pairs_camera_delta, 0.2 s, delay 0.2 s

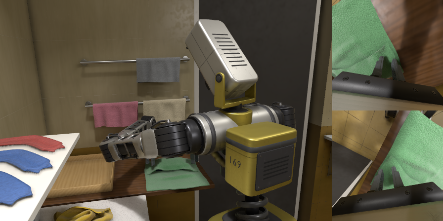R 145 252 1191, 3 97 23, -60 20 -77, 24. L -80 259 1180, 3 97 23, -83 -10 54, 23. Base. Camera 571, -3 -97 -23

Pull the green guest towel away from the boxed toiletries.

R: position x=-2 y=-14 z=-18 rotation rx=+0.1 ry=-7.6 rz=-1.5 | L: position x=+3 y=-14 z=-19 rotation rx=+0.3 ry=+8.0 rz=+1.9 grip=+3 | base forward=+0 left=+0 turn_left=+0.0
